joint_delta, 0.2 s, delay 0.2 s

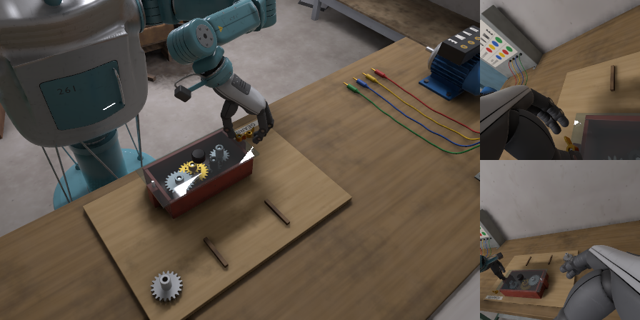R joints 99 63 -20 117 -69 91 -92, 436 -205 294, -12 82 -56, 98 0 -21, 96, tips 15 -12 123, 21 106 124, 4 106 125. L joints 122 35 -87 100 67 -111 105, 604 216 91, 0 0 -100, -67 -74 0, 37, tips 17 -20 124, 24 -71 125, 6 -71 125. Torso joints 128. Camera 1074 -132 655, -55 39 -74, 56 83 3

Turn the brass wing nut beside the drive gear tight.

R501500500500500500501500 L517515479517517503519499t495499500i500500500m500500500
